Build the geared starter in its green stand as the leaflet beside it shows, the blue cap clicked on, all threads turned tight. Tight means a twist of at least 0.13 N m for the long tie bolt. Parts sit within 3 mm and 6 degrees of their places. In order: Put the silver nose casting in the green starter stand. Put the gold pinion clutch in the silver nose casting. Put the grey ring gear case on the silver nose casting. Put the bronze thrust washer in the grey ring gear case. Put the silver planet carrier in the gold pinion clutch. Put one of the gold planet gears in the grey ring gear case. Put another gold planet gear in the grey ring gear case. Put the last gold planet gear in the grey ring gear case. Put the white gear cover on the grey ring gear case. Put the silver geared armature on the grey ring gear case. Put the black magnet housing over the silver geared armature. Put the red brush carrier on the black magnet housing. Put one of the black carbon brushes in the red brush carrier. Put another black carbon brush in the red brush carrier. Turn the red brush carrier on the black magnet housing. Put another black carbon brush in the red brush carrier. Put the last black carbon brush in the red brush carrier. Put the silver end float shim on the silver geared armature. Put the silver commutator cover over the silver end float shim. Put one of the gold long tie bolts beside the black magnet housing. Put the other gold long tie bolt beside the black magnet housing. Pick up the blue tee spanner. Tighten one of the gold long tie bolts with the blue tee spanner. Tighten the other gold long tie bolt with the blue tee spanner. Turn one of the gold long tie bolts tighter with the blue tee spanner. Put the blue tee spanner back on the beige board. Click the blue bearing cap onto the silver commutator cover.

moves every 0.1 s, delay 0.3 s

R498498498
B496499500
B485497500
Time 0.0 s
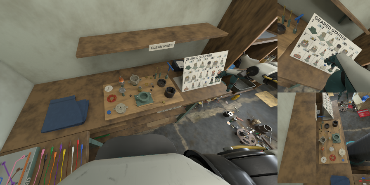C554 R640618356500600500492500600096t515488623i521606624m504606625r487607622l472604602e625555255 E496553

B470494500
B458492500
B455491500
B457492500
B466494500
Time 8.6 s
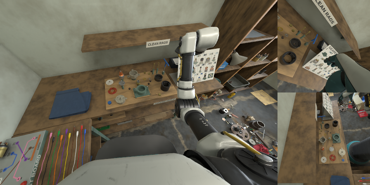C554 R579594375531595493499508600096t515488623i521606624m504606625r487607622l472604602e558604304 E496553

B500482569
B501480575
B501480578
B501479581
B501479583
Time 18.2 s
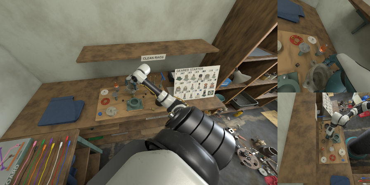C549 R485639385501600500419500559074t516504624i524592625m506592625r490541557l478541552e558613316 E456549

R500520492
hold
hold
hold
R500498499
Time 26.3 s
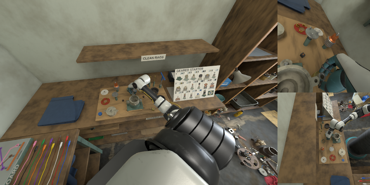C549 R486661390501600500416501554017t516531624i524563625m506563625r491540562l479539556e550619312 E456549

R505459477500504500500r499501497l500500498
R508473461500506500500l500501498
R511487450500508500500
R510503451500507500500
R506518463499505500500t502517494r500501499l500501499
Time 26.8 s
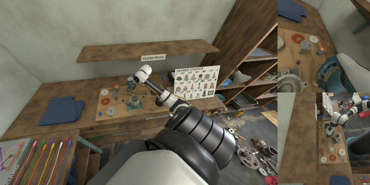C549 R487639386501600500417500556015t515533624i525563625m506563625r490540558l479540553e560611317 E456549

R502520480499503500500
R500512493
Rr500502499
hold
hold
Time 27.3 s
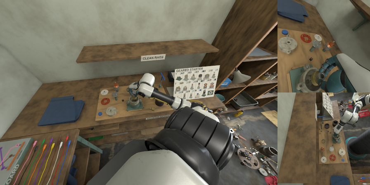C549 R491643367500600500424500565015t515533624i525563625m506562625r490542556l478542551e575608308 E456549

R498499499501500501500
R498501500
R498507500501500500500
R499513500
R499516499
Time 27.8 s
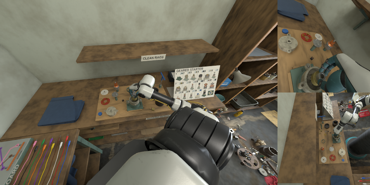C549 R491643367500600500424500565015t515533624i525563625m506562625r490543556l478542551e575608307 E456549

R499515499
R499512499
R499508499
Ri497489496
hold
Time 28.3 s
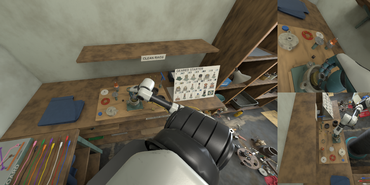C549 R491650368500600501424499565015t515533624i525563625m506562625r490543556l478542551e572614302 E456549

hold
R499499499t502513495i498492497m500493497
Rt501505499i500497499m500498499
Rt500499500i500501500m500501500
Rt500497500i500503500m500504500
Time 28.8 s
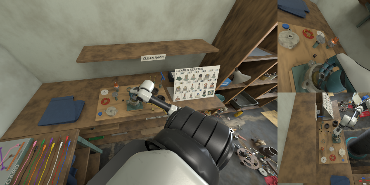C549 R491653368500600501424499565015t515532624i524563625m506562625r490543556l478542551e570616301 E456549

Rt500497500i500504500m500504500
hold
R499499500t500498500i500501500m500502500r500499502l500499501
Rt499498500r500498506l501498505
R499497500r500498504l500499504
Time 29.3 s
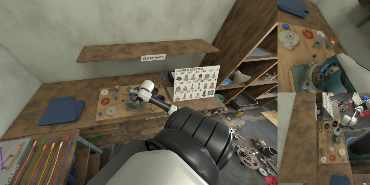C549 R491653368500600501424499565022t516529624i524566625m506566625r490543556l478542551e570616301 E456549

R499491499m501500500r500497504l500499503
R499485499r500498503l500500502
R499481499r500499503
R499482499l500500502
R499487499r500500502
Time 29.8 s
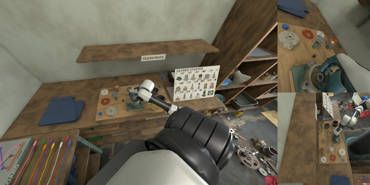C549 R491651368500600501424499565026t515527624i524567625m506568625r490540561l478540555e571615302 E456549

Rl500500502
hold
Rr500501501l501499502
Rr500501501
hold
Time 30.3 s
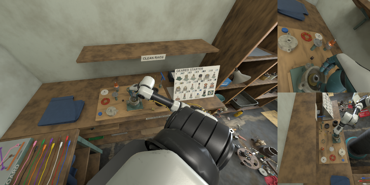C549 R491645368500600501424499565026t515527624i524567625m507567625r490539565l478540558e574610306 E456549

hold
R498499500
hold
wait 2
R515503514500510500500t500487500i500513500m500513500
R532507528500521500500t500475500i500525500m500525500
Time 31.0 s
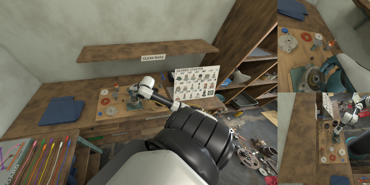C549 R491645368500600501424499565026t515527624i524567625m507567625r490540566l479539560e573611306 E456549

R543509536500528500500t501470501i500533500m500532501
R542509535500529500500t500478500m500523500
R541509534500530500500t500487499
R541510534501532500500
R541511533501535500500
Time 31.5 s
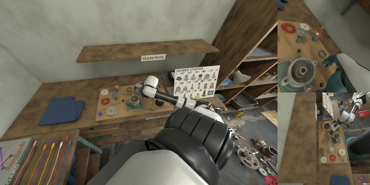C549 R503648379500600501445500583084t515499625i524599626m507597626r490540566l479539560e580602309 E456549

R540512532500537500500
R539513530500539500500
R536513527500539500500
R532514524500540500500
R528513520500538499500
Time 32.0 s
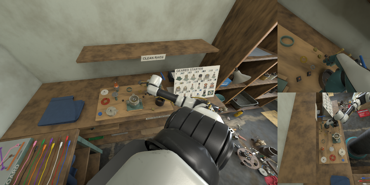C549 R524654396500600500501500600096t515491624i524603625m507603626r490540566l479539560e579602310 E456549

R516508511500524499500
R505502503500510499500
hold
hold
R499499499
